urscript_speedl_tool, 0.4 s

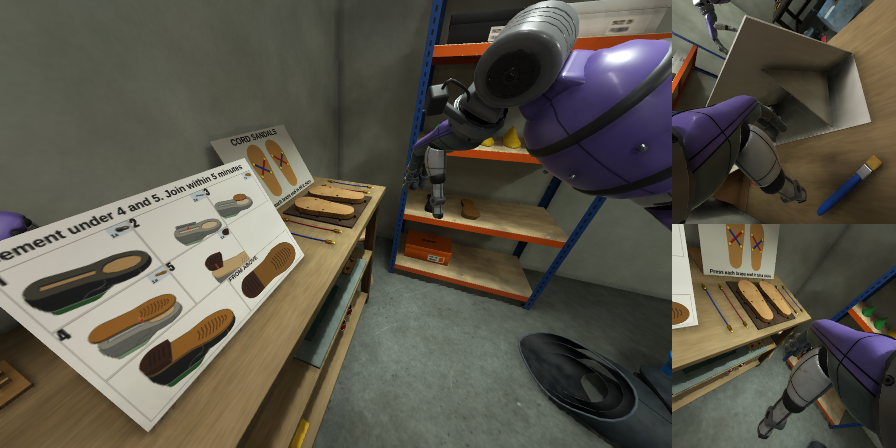R 156 170 375, 0 100 0, -12 0 99, 96, tips 15 -12 123, 21 106 124, 4 106 125, -13 107 122. L -481 253 278, -1 92 39, -100 3 -9, 81, tips 15 2 124, 23 -93 125, 6 -95 126, -10 -41 66. Base. Camera 416, 0 52 85, 100 0 0

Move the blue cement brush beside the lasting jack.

speedl(in_tool([0.000, 0.000, 0.000, 0.00, 0.00, 0.00]), a=5) # right
rq_move(0) # right
set_thumb([0.000, 0.000, 0.000]) # right
set_index([0.000, 0.000, 0.000]) # right
set_middle([0.000, 0.000, 0.000]) # right
set_ring([0.000, 0.000, 0.000]) # right
speedl(in_tool([0.017, 0.024, 0.185, -0.18, 0.58, -0.52]), a=5) # left
rq_move(71) # left
set_thumb([0.001, -0.025, 0.001]) # left
set_index([0.000, 0.014, 0.003]) # left
set_middle([0.000, 0.009, 0.000]) # left
set_ring([0.000, 0.000, -0.003]) # left
set_base([0.000, 0.000, 0.000])
